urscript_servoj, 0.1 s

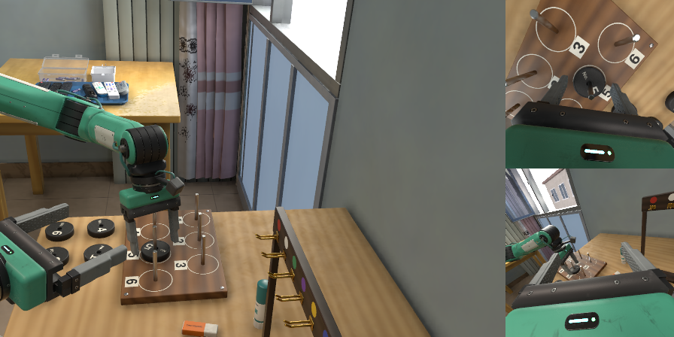R joints -27 62 43 121 -56 39 -40, 505 -431 1073, 77 64 -7, 63 -77 -9, 110. L joints 69 -1 -69 76 -117 92 1, 606 -147 848, 7 -18 -98, -93 -37 0, 78. Torso joints 556. Camera 565 -993 1452, 24 86 -45, 97 -23 7
servoj([-0.4733, 1.0786, 0.7504, 2.1120, -0.9838, 0.6775, -0.6923]) # right
rq_move(0) # right
servoj([1.1982, -0.0125, -1.2105, 1.3238, -2.0357, 1.6075, 0.0148]) # left
rq_move(75) # left
set_torso([0.556])

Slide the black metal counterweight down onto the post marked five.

servoj([1.2294, 0.0109, -1.1659, 1.3802, -2.0058, 1.6752, 0.0350]) # left
